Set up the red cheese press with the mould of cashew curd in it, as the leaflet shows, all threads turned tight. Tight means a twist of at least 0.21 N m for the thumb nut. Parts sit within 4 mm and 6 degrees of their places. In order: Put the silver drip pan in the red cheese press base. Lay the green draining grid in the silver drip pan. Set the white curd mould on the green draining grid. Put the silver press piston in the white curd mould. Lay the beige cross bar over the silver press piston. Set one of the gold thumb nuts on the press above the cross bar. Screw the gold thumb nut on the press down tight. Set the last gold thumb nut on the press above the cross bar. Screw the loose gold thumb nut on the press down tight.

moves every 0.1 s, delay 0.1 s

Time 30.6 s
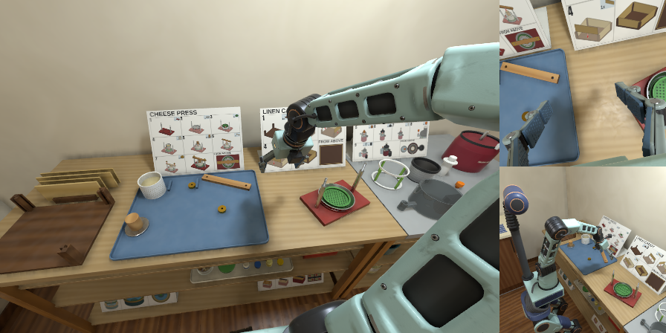C540 R524611380494590543598497519113e564512276 E493540

R445505505502499501500
R444505504503497501500
R443505503504495501500
R443505502505494502500
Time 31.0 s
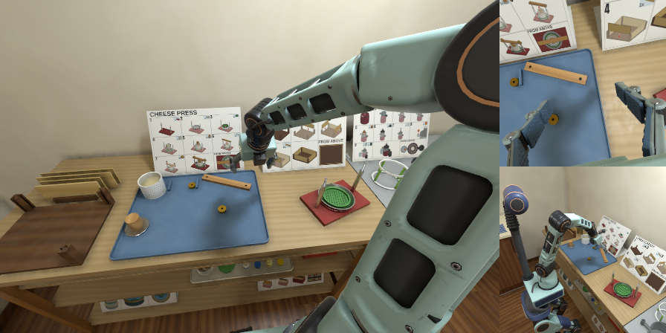C540 R500613382492589546598498522113e551510285 E493540

R443505502506493502500
R444506501506492503500
R444506501507492503500
R444506501508491503500
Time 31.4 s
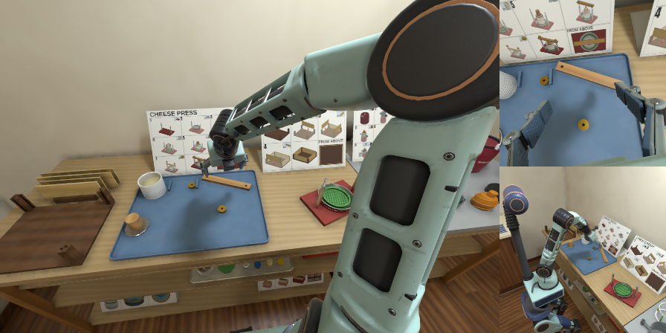C540 R475615383484584552595498531113e541511293 E493540

R443506501508490504500
R444506501508490505500
R445506501508490505500
R445507502508491504500
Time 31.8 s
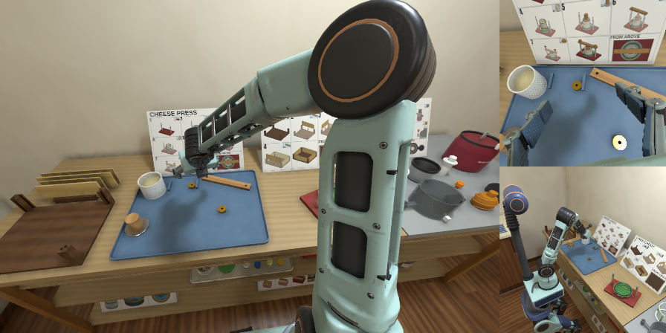C540 R450618383472576559590499545113e530514300 E493540

R445508503507491504500e480519527
R445509505506492505500e482523531
R446509506506493505500e481526531
R447510507506494504500
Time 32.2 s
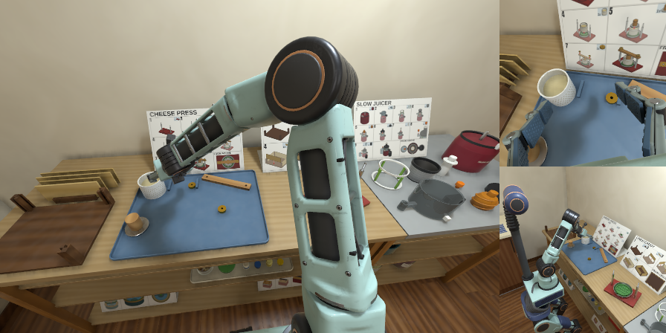C540 R426621385460568561583500555113e520522311 E493540

R450510508505495504500
R460509509503496503500
R472507507502498502500
R486503504502499501500
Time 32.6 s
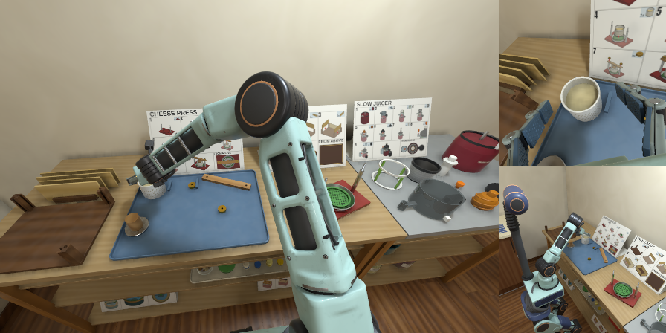C540 R406625387453563562579500561113e510533321 E493540

hold
hold
hold
R497510505500500501500
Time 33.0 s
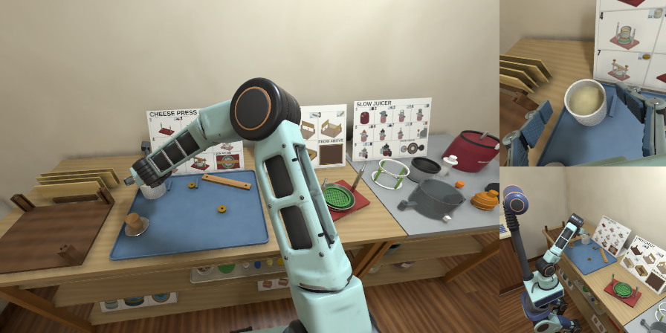C540 R404626388452561563579500561113e507536323 E493540

R493521510
R492529512
R493528510
R494526508
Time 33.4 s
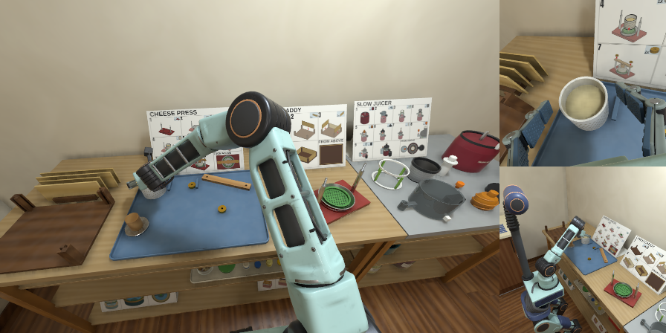C540 R401635392452561562579500561113e505542328 E493540

R495524507
R496518505
R497512504
R499507501
